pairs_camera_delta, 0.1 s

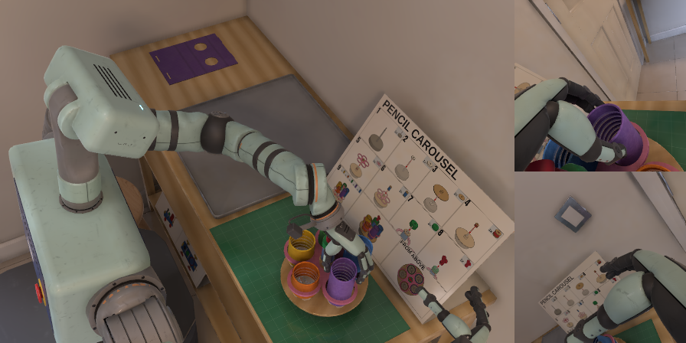R 285 182 838, -22 -69 69, 91 11 40, 81, tips 13 -10 103, 18 89 104, 3 90 105. L 169 197 1098, -7 81 58, -94 -25 24, 50, tips 13 -7 104, 18 -71 106, 3 -68 106. Base. Camera 1116, 1 -66 -75

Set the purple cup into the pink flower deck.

R: position x=+0 y=+0 z=+0 | L: position x=+0 y=-1 z=+0 grip=+6 thumb thumb_x=+0 thumb_y=+4 thumb_z=+0 index index_x=+0 index_y=-4 index_z=+0 middle middle_x=+0 middle_y=-4 middle_z=+0
